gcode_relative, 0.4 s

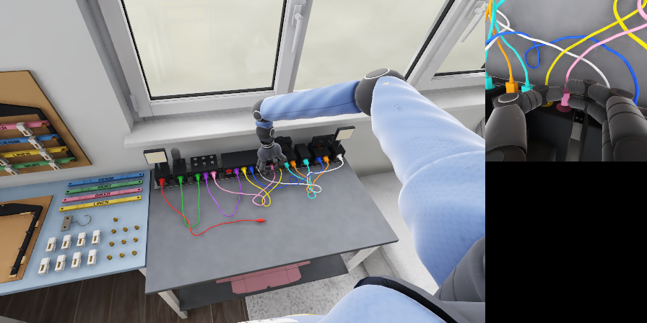R 805 -350 51, -9 -24 -97, 2 97 -24, 3, tips 0 -15 159, 15 9 160, -15 13 160. Base. Head -16 49. Camera 133 39 961, 63 -21 -75, -28 -96 4

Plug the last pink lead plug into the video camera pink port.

G91 G1 X4.6 Y-0.4 Z-1.5 A-0.2 B-1.3 C-0.2 S0.0
